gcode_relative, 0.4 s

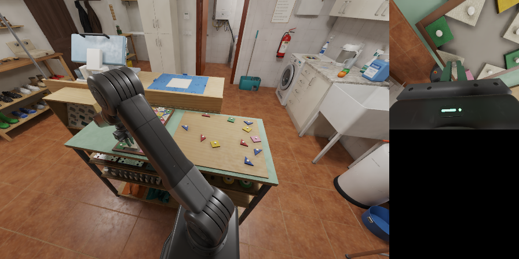R 382 503 54, 0 0 -100, 93 -37 0, 12. Base. Head 11 42. Camera -87 19 666, 73 14 -67, 20 -98 0

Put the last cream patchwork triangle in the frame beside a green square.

G91 G1 X0.3 Y-0.6 Z-17.4 A-0.1 B0.0 C-0.5 S0.1
